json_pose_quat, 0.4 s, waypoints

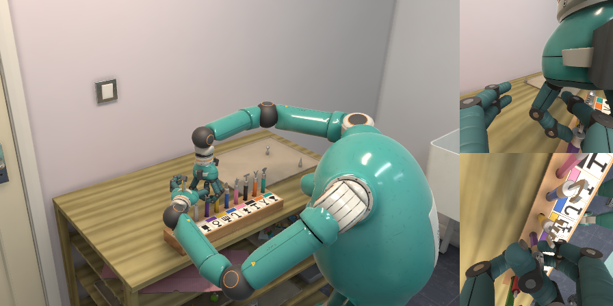R 497 5 107, -8 3 -100, -99 9 8, 6, tips 0 -14 130, 12 9 130, -12 10 131. L 558 -10 159, 18 -98 -6, -98 -18 -3, 79, tips 0 49 145, 12 -48 147, -12 -48 147. Base. Camera -15 1279 977, 29 -85 -45, -94 -34 3
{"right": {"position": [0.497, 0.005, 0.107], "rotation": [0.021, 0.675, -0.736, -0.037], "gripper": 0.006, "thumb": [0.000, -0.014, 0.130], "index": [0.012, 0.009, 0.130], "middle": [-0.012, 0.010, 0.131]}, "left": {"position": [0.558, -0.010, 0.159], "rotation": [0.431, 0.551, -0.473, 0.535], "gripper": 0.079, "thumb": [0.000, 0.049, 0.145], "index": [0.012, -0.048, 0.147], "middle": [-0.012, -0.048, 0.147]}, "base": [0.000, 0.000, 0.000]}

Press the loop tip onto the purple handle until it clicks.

{"right": {"position": [0.498, 0.007, 0.109], "rotation": [0.020, 0.675, -0.737, -0.036], "gripper": 0.000, "thumb": [0.000, -0.011, 0.128], "index": [0.012, 0.006, 0.128], "middle": [-0.012, 0.007, 0.129]}, "left": {"position": [0.558, -0.012, 0.170], "rotation": [0.424, 0.541, -0.481, 0.545], "gripper": 0.080}}
